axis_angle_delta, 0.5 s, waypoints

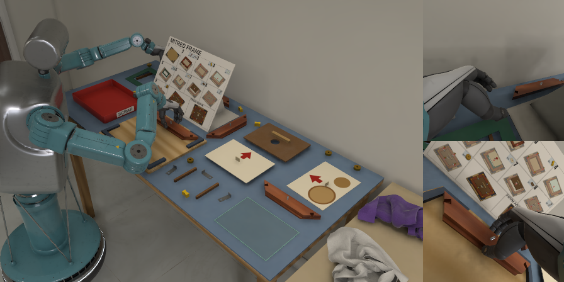R 597 -61 33, 2 1 -100, 93 36 2, 37, tips 15 20 124, 21 72 126, 4 72 125. L 737 357 77, 25 -66 -71, -93 -36 1, 57, tips 15 -11 125, 21 -83 125, 4 -83 126. Base. Camera 235 -1469 973, 29 76 -58, 93 -36 0

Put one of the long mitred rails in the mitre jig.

right position: 0.0 -0.1 1.2; rotation: -0.22 -0.68 -0.70 0.1; gripper: 5.4; thumb: 0.0 -0.9 0.0; index: 0.0 1.0 0.0; middle: 0.0 0.9 0.0
left position: 6.2 -6.7 -1.8; rotation: -0.28 -0.96 0.06 0.3; gripper: 5.8; thumb: 0.0 0.1 0.0; index: 0.0 -0.1 0.0; middle: 0.0 -0.1 0.0
base: 0.0 0.0 0.0
